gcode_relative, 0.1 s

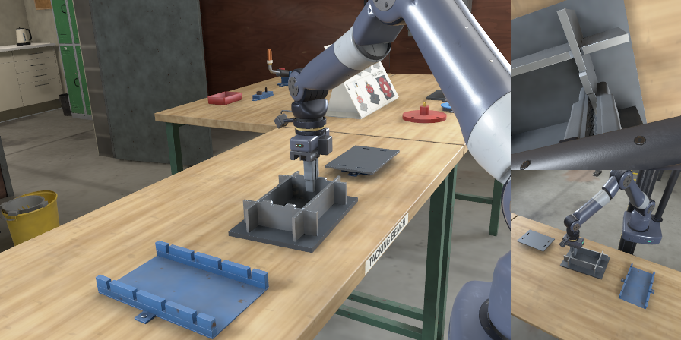R 453 -402 45, -1 0 -100, -18 -98 0, 6. Base. Camera 224 605 440, 32 -89 -32, -95 -32 -6

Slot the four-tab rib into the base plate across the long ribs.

G91 G1 X-0.2 Y0.8 Z-0.3 A0.0 B0.0 C0.0 S0.0
